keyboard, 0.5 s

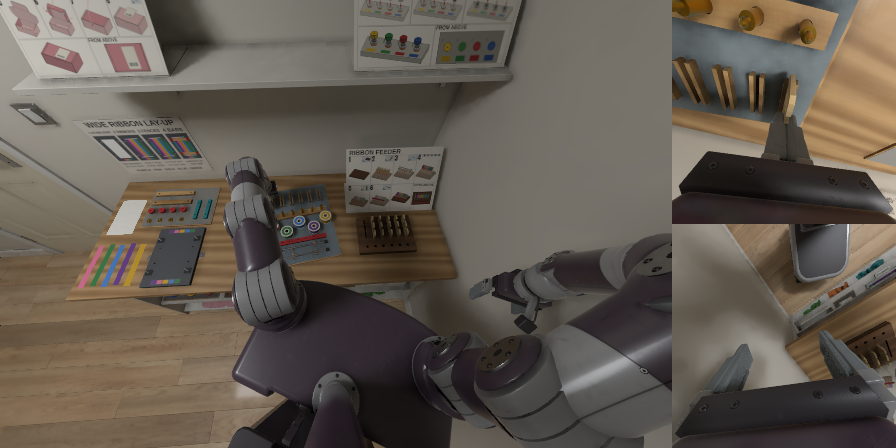R 418 611 129, 0 100 0, -93 0 36, 94. L -314 853 665, -8 94 34, -98 0 -22, 5. Base. Head 21 59. Camera 919, 0 86 51, 100 0 0

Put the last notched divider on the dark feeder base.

L> d70 r44 s16 k2 x5
